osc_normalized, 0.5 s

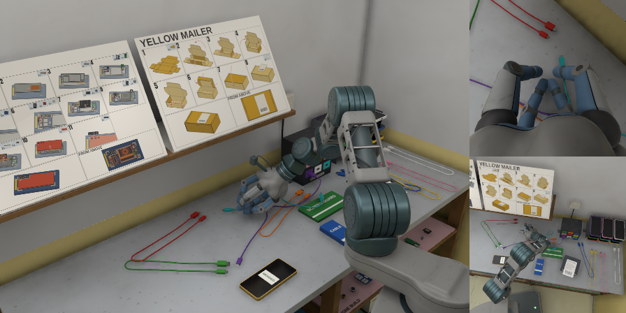R 653 -208 42, 59 35 -73, -7 -87 -48, 18, tips 0 -26 158, 26 0 158, 0 11 160, -11 0 160. Base. Camera 37 814 854, 48 -74 -47, -85 -53 -1

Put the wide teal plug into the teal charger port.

[0.129, -0.115, 0.033, 0.014, 0.001, 0.050, 0.60, 0.000, 0.000, 0.000, 0.000, 0.000, 0.000, 0.000, 0.062, 0.000, -0.063, 0.000, 0.000, 0.000, 0.000, 0.000]
